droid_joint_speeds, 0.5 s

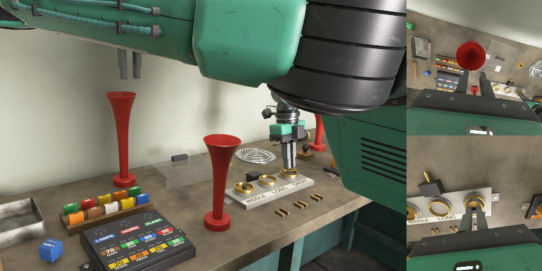R joints 84 46 -106 111 -92 78 -120, 478 -208 56, -19 -2 -98, 8 -100 0, 11. L joints 98 34 -87 82 -85 97 -125, 675 193 304, 1 0 -100, 11 -99 0, 25. Torso joints 674. Base. Camera -103 508 412, 78 -55 -30, -56 -83 4

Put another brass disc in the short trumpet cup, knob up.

[-0.02, 0.00, -0.01, -0.01, -0.01, -0.01, -0.01, 1.00, 0.00, 0.00, 0.00, 0.00, 0.00, 0.00, 0.00, 0.78, 0.000, 0.000, 0.000, 0.000]
